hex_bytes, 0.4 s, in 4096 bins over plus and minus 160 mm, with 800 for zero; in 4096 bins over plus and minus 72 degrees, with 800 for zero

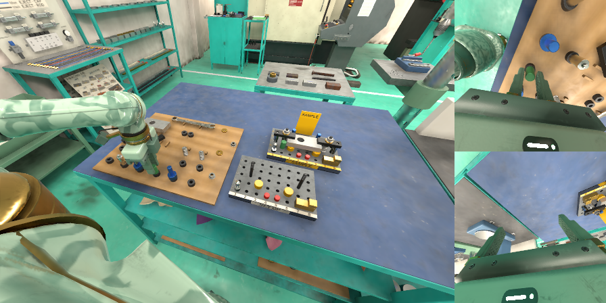R 497 264 130, 26 87 41, -84 -1 54, 110. L -240 411 340, 0 100 0, 4 0 100, 25. Base. Camera 1323, 0 71 70, 100 0 0

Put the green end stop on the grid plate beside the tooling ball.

8008008008008008000007FD80677A800800800FFF800800800
